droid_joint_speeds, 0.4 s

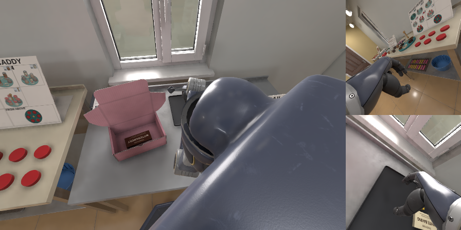R joints 41 16 22 97 1 -76 -11, 331 -575 829, 0 0 -100, 60 -80 0, 79, tips 15 2 124, 24 94 126, 7 96 125, -10 40 66, -21 39 59. L joints 31 -2 31 130 50 -90 -44, 354 364 950, 37 0 -93, -93 2 -37, 32, tips 15 -23 124, 24 -70 125, 7 -70 125, -10 -40 67, -21 -39 60. Torso joints 579. Base. Head -56 52. Camera 74 -63 1434, 34 -51 -79, -83 -56 0

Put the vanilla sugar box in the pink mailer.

[0.29, 0.38, 0.13, -0.39, -0.16, 0.06, -0.10, 0.31, 0.001, 0.003, 0.000, 0.000, -0.014, -0.001, 0.000, -0.011, 0.000, 0.000, 0.000, 0.000, 0.000, 0.000, 0.000, 0.00, 0.00, 0.00, 0.00, 0.00, 0.00, 0.00, 0.67, 0.000, 0.000, 0.000, 0.000, 0.000, 0.000, 0.000, 0.000, 0.000, 0.000, 0.000, 0.000, 0.000, 0.000, 0.000, 0.000, 0.000, 0.000, 0.000, 0.00, 0.00]
